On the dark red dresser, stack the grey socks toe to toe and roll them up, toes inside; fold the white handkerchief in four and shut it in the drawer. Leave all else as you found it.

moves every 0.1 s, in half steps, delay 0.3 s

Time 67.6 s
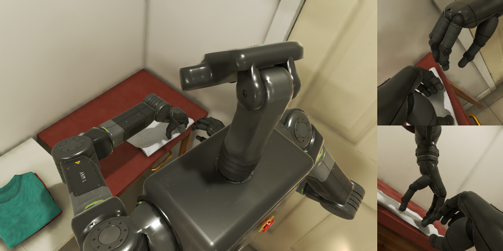C550 R541718426438561548452421538026t515526624i521567626m504567625r487568622l472570609e637680348 L520721429500600500432500427050t515486624i521421625m504421625r487420621l472418609e455661351

L450494527
L468496516
L486498507
hold
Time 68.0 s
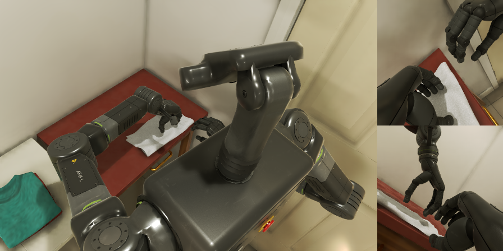C550 R541718426438561548452421538026t515526624i521567626m504567625r487568622l472570609e637680348 L513718433500600500432500427050t515486624i521421625m504421625r487420621l472418609e454660351

hold
hold
L500518500500496500500e504502501
L500536500500490500500e508510499
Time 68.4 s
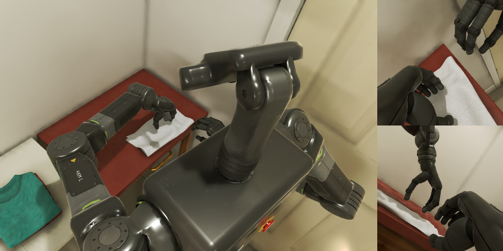C550 R541718426438561548452421538026t515526624i521567626m504567625r487568622l472570609e637680348 L509718435500600500432500427050t515486624i521421625m504421625r487420621l472418609e454660351

L499544498
L497536499500496500500
L497520499
L498506501
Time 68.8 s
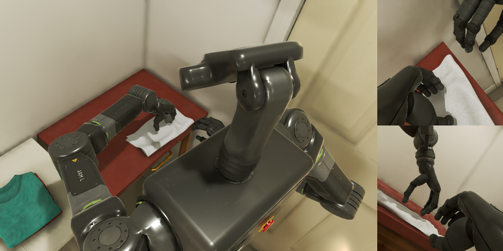C550 R541718426438561548452421538026t515526624i521567626m504567625r487568622l472570609e637680348 L509722435500600500434500425050t515486624i521421625m504421625r487420621l472418609e455660351

Lm500499501
hold
hold
Lt500495500i500505500m500504500r500505500l500504500
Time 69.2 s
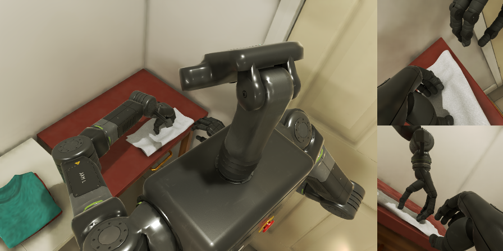C550 R541718426438561548452421538026t515526624i521567626m504567625r487568622l472570609e637680348 L509726435500600500436500424050t515486624i521422625m504421625r487420621l472418609e456663351

Lm500505500
Lt500495500r500505500l500504500
Lt500496500i500505500m500504500r500505500l500504500
Lt500496500m500504500r500505500l500504500
Lt500496500i500505500m500504500r500505500l500504500
Lt500496500i500505500m500504500r500505500l500504500
